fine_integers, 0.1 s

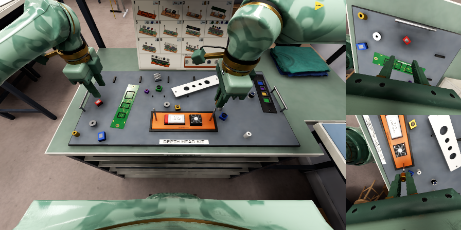R 415 -138 141, 1 0 -100, 100 -1 1, 14. L 497 260 106, 0 1 -100, 100 -1 0, 44. Base. Head 0 58. Camera 171 1 453, 53 0 -85, 0 -100 0
41534,-13767,14141,22251,22127,56,1392,49744,26034,10581,-22253,-22050,-66,4404,0,0,0,-1,10131

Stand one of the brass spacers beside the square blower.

41601,-13831,13816,22287,22146,107,0,49738,25987,10596,-22253,-22052,-64,4404,3,1,2,-15,10102
